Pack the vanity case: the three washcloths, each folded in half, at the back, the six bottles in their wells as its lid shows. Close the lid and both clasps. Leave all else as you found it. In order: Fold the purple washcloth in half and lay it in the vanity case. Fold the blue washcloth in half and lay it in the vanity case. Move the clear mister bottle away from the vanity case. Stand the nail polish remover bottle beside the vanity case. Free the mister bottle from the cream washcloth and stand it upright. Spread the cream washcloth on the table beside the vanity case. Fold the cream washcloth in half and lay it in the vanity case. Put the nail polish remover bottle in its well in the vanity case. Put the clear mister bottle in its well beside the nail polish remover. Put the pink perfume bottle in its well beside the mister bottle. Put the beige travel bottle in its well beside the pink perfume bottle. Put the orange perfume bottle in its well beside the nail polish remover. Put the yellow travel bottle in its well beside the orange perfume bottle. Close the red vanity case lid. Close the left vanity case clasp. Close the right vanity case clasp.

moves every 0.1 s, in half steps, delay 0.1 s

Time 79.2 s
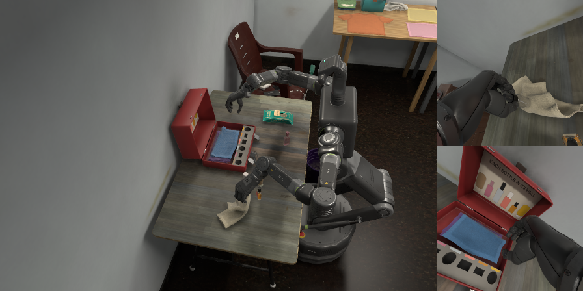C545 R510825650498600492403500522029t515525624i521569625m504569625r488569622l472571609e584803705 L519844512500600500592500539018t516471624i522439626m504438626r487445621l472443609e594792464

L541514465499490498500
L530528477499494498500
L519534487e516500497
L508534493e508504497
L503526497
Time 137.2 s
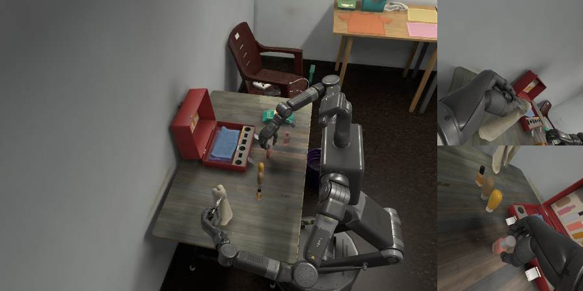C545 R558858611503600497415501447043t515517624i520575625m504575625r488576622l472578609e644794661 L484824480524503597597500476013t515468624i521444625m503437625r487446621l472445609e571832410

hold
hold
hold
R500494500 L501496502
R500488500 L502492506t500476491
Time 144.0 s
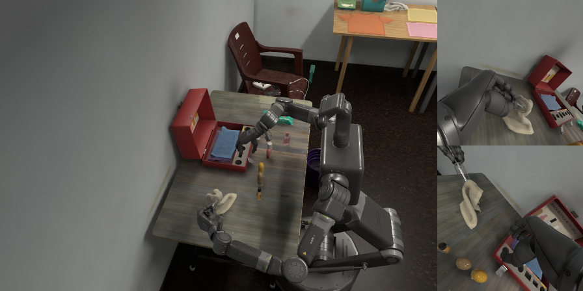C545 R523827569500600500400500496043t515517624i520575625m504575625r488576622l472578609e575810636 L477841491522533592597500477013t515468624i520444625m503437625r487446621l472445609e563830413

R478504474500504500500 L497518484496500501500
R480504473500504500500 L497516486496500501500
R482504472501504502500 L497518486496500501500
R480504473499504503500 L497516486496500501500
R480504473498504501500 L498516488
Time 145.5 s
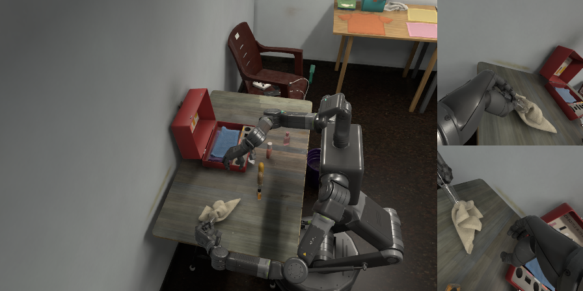C545 R506832547500600500400500505043t515517624i520575625m504575625r488576622l472578609e560812615 L475855481521540589597500477013t515468624i521444625m504437625r487446621l472445609e564833415

L502498499
hold
hold
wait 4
L503496503
hold
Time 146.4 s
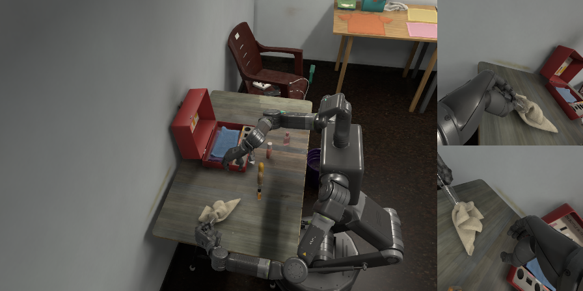C545 R506833547500600500400500506043t515517624i520575625m504575625r488576622l472578609e560812614 L475855480521540589597500477013t515468624i521444625m504437625r487446621l472445609e564833415

Li499508497
hold
Rt500498500i501503500m500503501r500503500l500503500
R500498500t500497500
R498502494m500503500
R493506486t500499500i500501500l500501500
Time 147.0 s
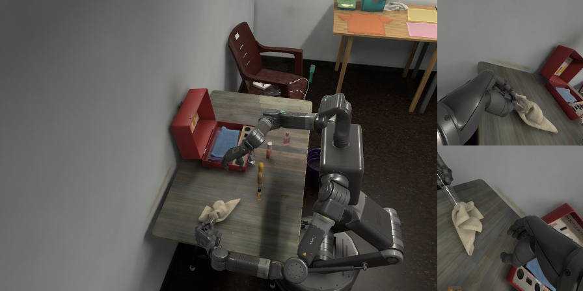C545 R506833547500600500400500506048t515515624i521578625m504578626r488579622l472581609e559812614 L475855481521540589597500477013t515468624i521444625m504437625r487446621l472445609e564833415

R488508479e492496482
R483512470498500501500
R481514464
R479518459498498501500
R477518457
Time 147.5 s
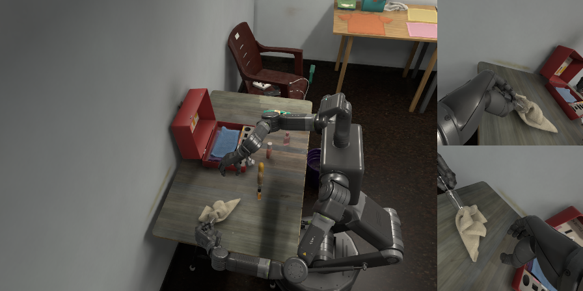C545 R502836540500600499400500506049t515515624i521579625m504579625r488579622l472581609e557812608 L475855481521540589597500477013t515468624i521444625m504437625r487446621l472445609e564833415

R477518457496498501500
R477518459
R477518459
R477518457497500503500
R477518457e490498459
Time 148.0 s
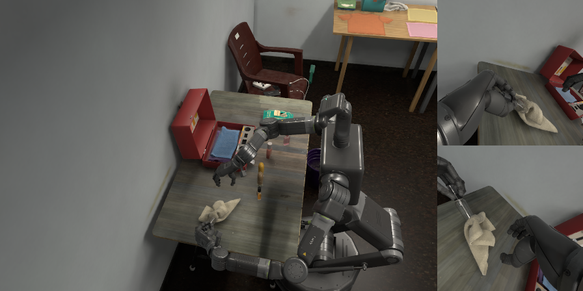C545 R494842527500600497400500504049t515515624i521579625m504579625r488579622l472581609e554814595 L475855481521540589597500477013t515468624i521444625m504437625r487446621l472445609e564833415

R477518457498498501500e489486462
R478520461498498501500e490478465
R481524464496498501500e491480469 L501496502
R484530467e494484470
R486536473e494486470
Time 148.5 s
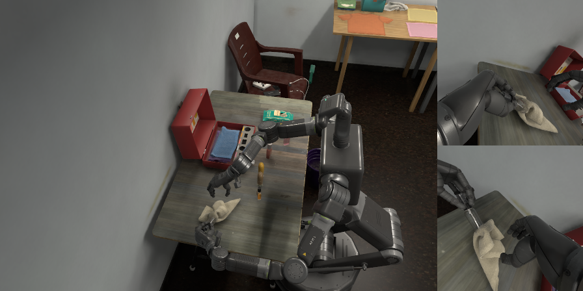C545 R488848517500600496400500503049t515515624i521579625m504579625r488579622l472581609e552810588 L475855481521540589597500477013t515468624i521444625m504437625r487446621l472445609e564833415

R490540478e497492473 Lt502476491
R493544481e500506475
R495548485e504518475
R496548489e505524477
R498548494e506524481
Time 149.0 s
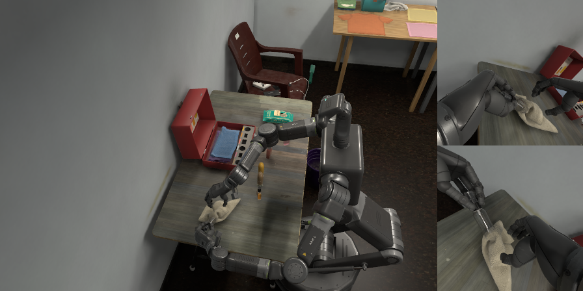C545 R485859510500600495400500503049t515515624i521579625m504579625r488579622l472581609e552810581 L474855481521540589597500477013t515468624i521444625m504437625r487446621l472445609e564833415

R501548496
R502540499
R503532501
R503520501
R503510501
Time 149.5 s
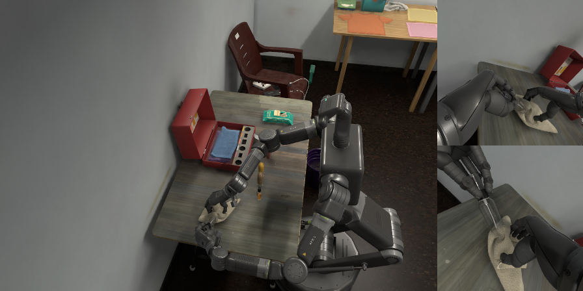C545 R485872509500600495400500503049t515515624i521579625m504579625r488579622l472581609e554816578 L474855481521540589597500477013t515468624i521444625m504437625r487446621l472445609e564833415

R503504501
hold
hold
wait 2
R503502501
R503504501
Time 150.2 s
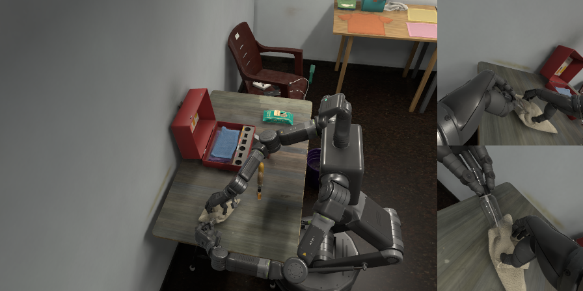C545 R485873509500600495400500503049t515515624i521579625m504579625r488579622l472581609e554817578 L474855481521540589597500477013t515468624i521444625m504437625r487446621l472445609e564833415

R503506501
R503506501
R503506501
R503506501
hold
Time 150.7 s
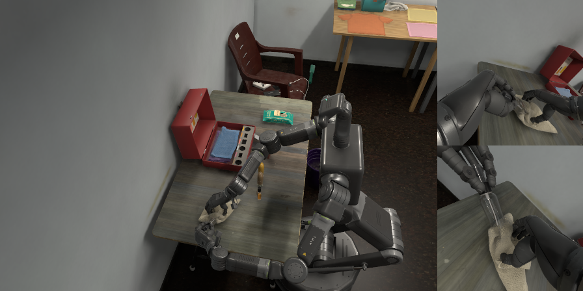C545 R485875509500600495400500503048t515515624i521579625m504579625r488579622l472581609e554818577 L475855481521541589597500477013t515468624i521444625m504437625r487446621l472445609e564833415

hold
R501504502
Rt501499500
Rt501499501
hold
Rt502499501
R503504501
Rt502499500
Rm501500501
Rt501505500i500495500m500495500r500495500l500496500
hold
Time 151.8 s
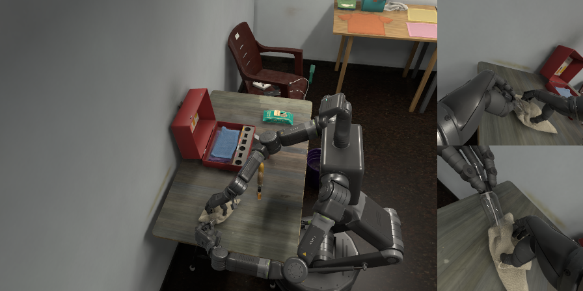C545 R485875509500600495400500502049t515515625i521578625m504579625r488579622l472581609e554818577 L475855481521541589597500477013t515468624i521444625m504437625r487446621l472445609e564833415

Ri500495500m500495500r500495500l500496500
Rt500505500i500495500m500495500r500494500l500496500
Ri500495500m500495500r500494500l500495500
Rt501505500i500495500m500495500r500494500l500495500
R501506504t501506500i500495500m500495500r500494500l500495500
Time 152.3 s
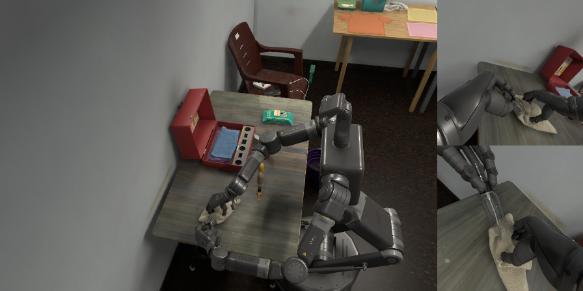C545 R485875509500600495400500502038t514518625i521570625m504571625r488570622l472574609e554818577 L475855481521541589597500477013t515468624i521444625m504437625r487446621l472445609e564833415

Ri500495500m500495500r500494500l500495500
R501504504t501502500i500495500m500494500r500494500l500495500
Ri500495500m500494500r500494500l500494500
Ri500494500m500494500r500494499l500494500
Ri500494500m500494500r500494499l500494500
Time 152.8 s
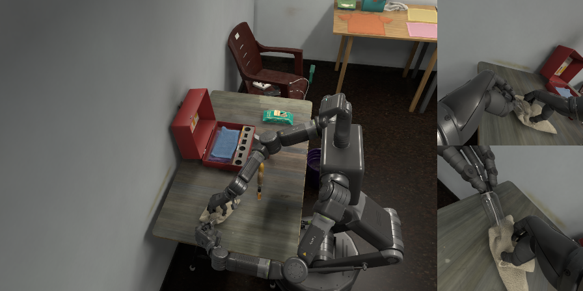C545 R485875509500600495400500502031t514518625i521564626m504564626r488561622l472566609e554818577 L475855481521541589597500477013t515468624i521444625m504437625r487446621l472445609e564833415

Ri500493499m500493499r500494500l501494500
Ri500493499m500493499l501494500
Ri500493499m500493499r500495500l500494500
Rm500494500r500494500l500494500
Ri499494499m500493499r500494500l500494500
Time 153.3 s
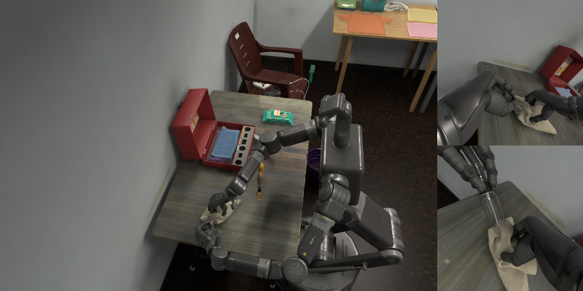C545 R485875509500600495400500502023t515517625i522556626m504556626r488552622l472555610e554818577 L475855481521540589597500477013t515468624i521444625m504437625r487446621l472445609e564833415

R503506503i499494500m500493499l500495500
Ri500494499m500492498
Ri500493498
Rt502525495i499489496m501493496
Rt504541487i498481491m502490494 Lt500477491
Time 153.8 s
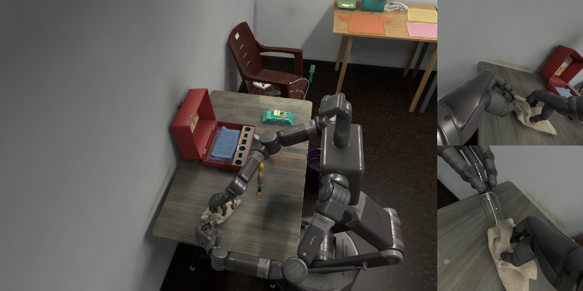C545 R484875509500600495400500502019t515517625i522552626m503550626r488547622l472549610e554818577 L475855481521541589597500477013t515468624i521444625m504437625r487446621l472445609e564833415

Rt506552478i497475487m502486492
Rt505549478m502486492
Ri498475487m501485492r500499499
Rt506548477i497473486
Rt506548477
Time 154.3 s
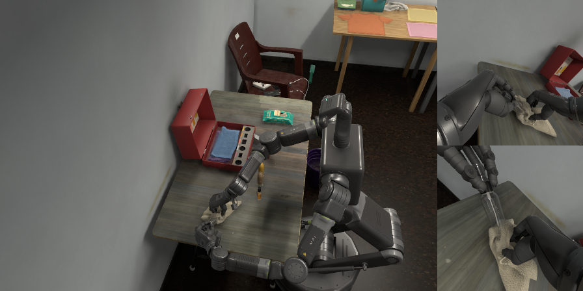C545 R485875509500600495400500502010t515525624i521551626m503549626r487548622l472549610e554818577 L475855481521541589597500477013t515468624i521444625m504437625r487446621l472445609e564833415

Rt506549477
hold
hold
Rt506549476
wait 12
R499508504
R499510504
R501510504
R501512504 Lt502477491
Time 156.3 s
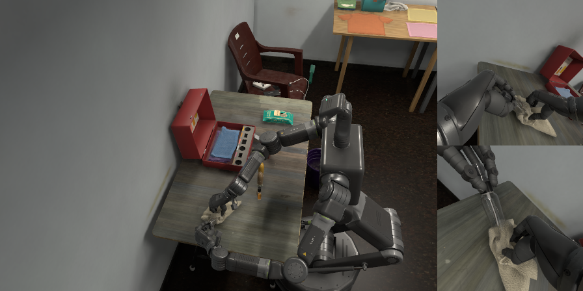C545 R485876509500600495400500502009t515525625i521550626m504549626r487548622l472549610e554818577 L475855481521541589597500477013t515468624i521444625m504437625r487446621l472445609e564833415

hold
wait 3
R501512504
L499496498
L499494498
L499492496
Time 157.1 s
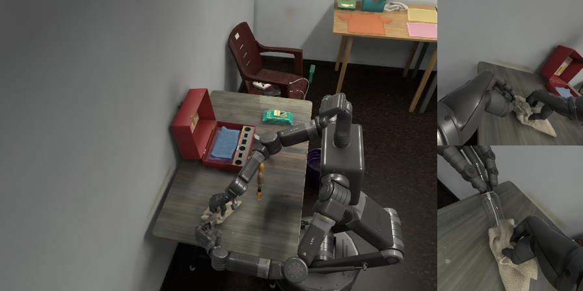C545 R485876509500600495400500502009t515525625i521550626m504549626r487548622l472549610e554818577 L475855481521541589597500477013t515468624i521444625m504437625r487446621l472445609e564833415

L499492496
L498492494t502475491i499509496m501517492
L498490494t502472488i499511495m501518491
L497490492t503469486i499513494m502519491
L497488492t503467485m502520490
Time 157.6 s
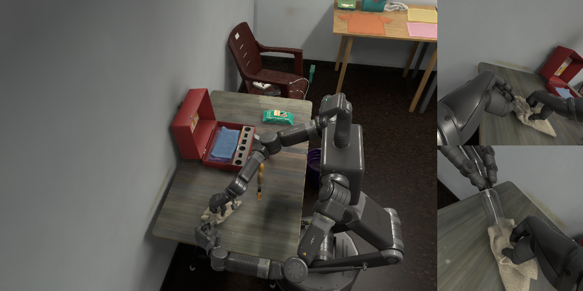C545 R485876508500600494400500502009t515525625i521550626m504549626r487548622l472549610e554818576 L474854480521541589597500477012t515468624i521445625m503437625r487446621l472445609e564833415

L497488491t503467485i499513495r500501500
L497486491i499512495m502521490
L497486491m505522489
R503514509 L496484489t503467485m505523489r500502500l500502500
L496484489i499510496m501523489
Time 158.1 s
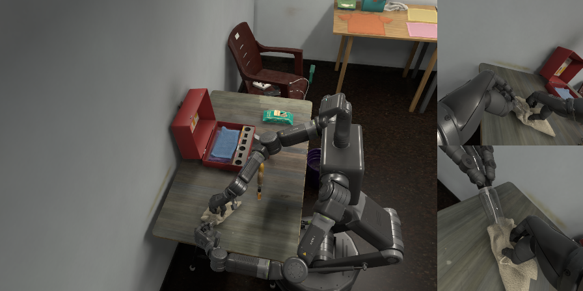C545 R484875508500600494400500502009t515526625i521551626m504549627r487548622l472549610e554818576 L474853478522540589597500476010t514467624i520448624m507436626r487446622l472445609e563832415

L496484489i500504499m496518491r501506498
L500492494t504475487i500514494m497503501r500502500
L499494496i500516493
R503514508 L499494498t501503504i502502501m499496504
Lt502502504m500500503
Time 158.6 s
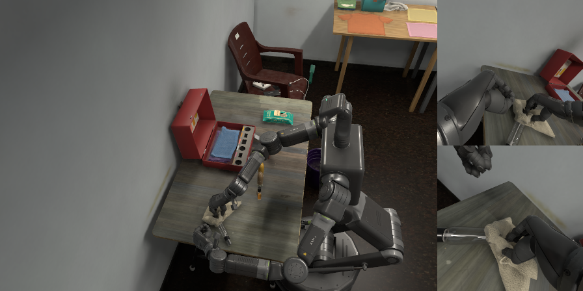C545 R485876508500600494400500502009t516526625i521551626m504549626r487548622l472549610e554818576 L473850476521540589597500477000t513456621i517448624m504449622r487449622l472447609e563831414

Lt501500502m500501502
Lt502486495i500509497m500504499
Lt503481492i499511496m500504498r500499500l500499500
L503498501498498501500t502496497i500499499m500493500r500490501l498491502
R503514508500500500500 L504496501496496501500t501521501i501479501m500481501r499475501l498478502
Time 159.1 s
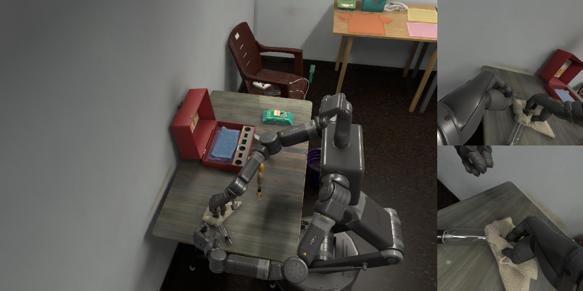C545 R485876508500600494400500502009t516526625i521551626m504549626r487548622l472549610e554818576 L473850476521540589597501477000t514456624i521448626m504449625r487449622l472447609e563831414

R503512509497496499500 L506494500494494500500t501536501i502467500m500471501r500472500l502476501
R503512509496494499500 L508494499491492499500t500533501i500473499m500478500r501481499l502481499
R503512509494492500500 L511494501487490500500i499485498m500484499r501488499l501487498
R503510509491490499500 L513492500485488501500r500493499l500491498
R501510510490490497500 L515492499485486501500
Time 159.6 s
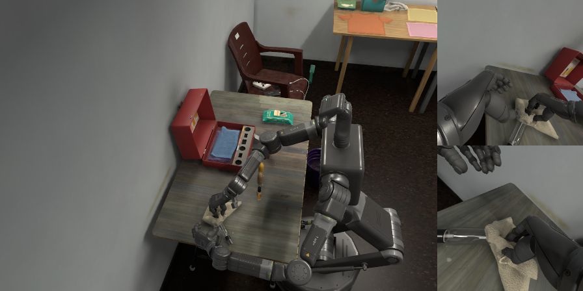C545 R485876508500599490400500497009t516526625i521551626m504549626r487548622l472549610e555819580 L474850475514548587599499484060t515491624i522416625m504417625r487417622l472416610e567826408

R501510508491488499500 L516494499484486501500r500498500
R503508508491488499500 L516492499484486501500
R503508509489488499500 L515490499484484501500
R501506508489488498500 L515492499484484501500
R501506508489488498500i496472485 L515492499484486501500
